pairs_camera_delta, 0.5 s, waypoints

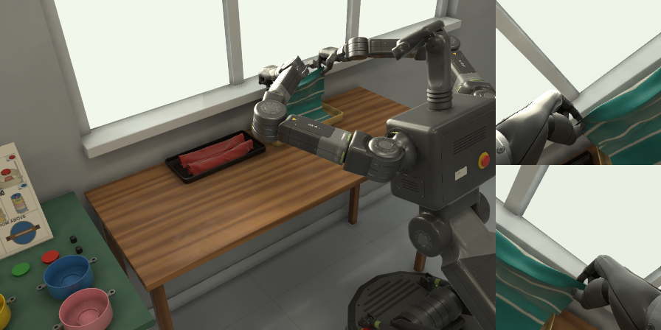R 296 -377 1884, -17 58 80, -53 -73 42, 0, tips 15 41 123, 16 55 124, 7 45 63, -11 43 56, -22 42 51. L 82 -287 1773, -17 58 80, 54 73 -42, 0, tips 16 -40 123, 16 -55 124, 7 -45 63, -10 -43 56, -22 -42 51. Base. Camera 937, -6 -83 -55

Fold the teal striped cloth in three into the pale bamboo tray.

R: position x=-5 y=+4 z=+12 rotation rx=+1.5 ry=-0.7 rz=+0.9 grip=+1 thumb thumb_x=+1 thumb_y=+9 thumb_z=-3 index index_x=+1 index_y=-10 index_z=-4 middle middle_x=+0 middle_y=+0 middle_z=+0 ring ring_x=+0 ring_y=+0 ring_z=+0 little little_x=+1 little_y=+0 little_z=+1 | L: position x=-5 y=+4 z=+12 rotation rx=+1.7 ry=-0.9 rz=+0.9 grip=+1 thumb thumb_x=+1 thumb_y=-9 thumb_z=-3 index index_x=+1 index_y=+7 index_z=-3 middle middle_x=+0 middle_y=+0 middle_z=+0 ring ring_x=+0 ring_y=+0 ring_z=+0 little little_x=+1 little_y=+0 little_z=+1 | base forward=+0 left=+0 turn_left=+0.0
